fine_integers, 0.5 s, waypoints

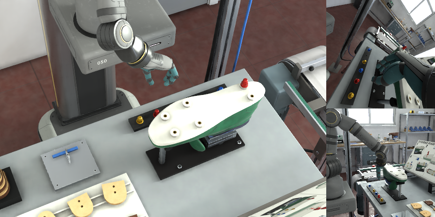R 362 37 162, 0 0 -100, 31 95 0, 24, tips 13 21 105, 20 58 106, 6 57 106. Base. Camera 1104 -370 1223, -51 29 -81, 44 90 5
36205,3746,16201,-5007,-31008,-47,2426,1259,2069,10470,1985,5767,10559,575,5743,10555,0,0,0

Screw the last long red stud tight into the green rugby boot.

36120,3726,2470,-3226,-31267,-18,2486,1227,2081,10498,1960,5792,10573,577,5736,10558,-3,1,0
